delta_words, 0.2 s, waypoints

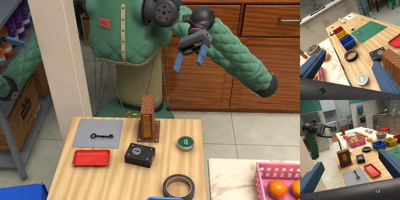R -482 672 1076, 94 8 -34, -33 -3 -94, 110. L 104 713 1038, -31 34 -89, -68 57 46, 94. Camera 991, -2 64 77, 100 3 0

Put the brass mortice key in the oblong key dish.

R right 0 tipaway 0 L left 35 down 13 near 4 tipaway 3 cw 3 tipright 7
